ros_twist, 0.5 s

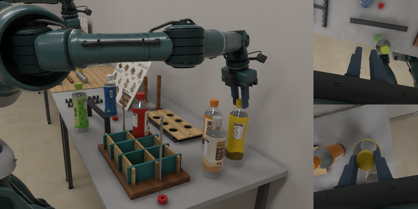R 610 -447 985, 24 -9 -97, -33 -94 0, 31. L 444 264 1112, 17 2 -98, -33 -94 -8, 16. Base. Camera -190 -791 1262, 70 63 -33, 67 -74 2

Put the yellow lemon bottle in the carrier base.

right_twist: {linear: {x: 0.000, y: 0.002, z: 0.035}, angular: {x: 0.00, y: 0.00, z: 0.03}}
right_gripper: {position: 0.000}
left_twist: {linear: {x: 0.000, y: 0.000, z: 0.000}, angular: {x: 0.00, y: 0.00, z: 0.00}}
left_gripper: {position: 0.016}
cmd_vel: {linear: {x: 0.000, y: 0.000}, angular: {z: 0.000}}
